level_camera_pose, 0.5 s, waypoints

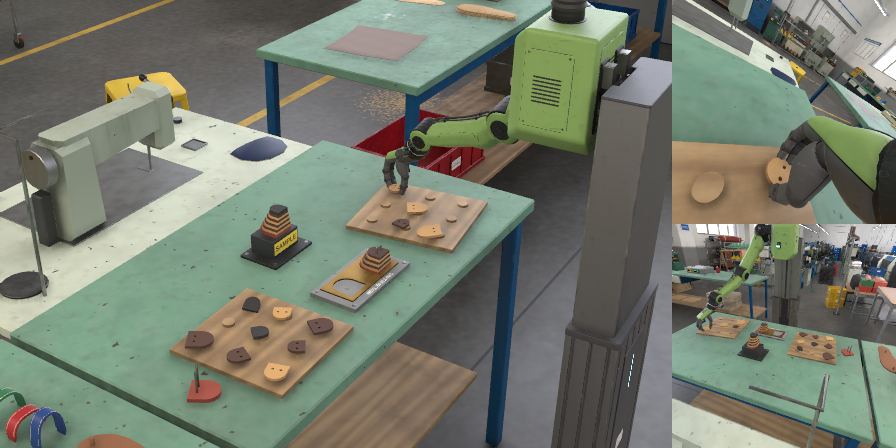R 155 1255 2410, -1 100 2, -50 -2 86, 34, tips 16 22 124, 24 70 125, 6 70 125, -10 42 57. Base. Camera 1283, 0 49 87, 100 1 0
R539814853499600502450498586034t500500500i500500500m500500500r500500500 B500500500

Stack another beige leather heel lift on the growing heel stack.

R542807853498600497462502592019t502530490i498484496m499484494
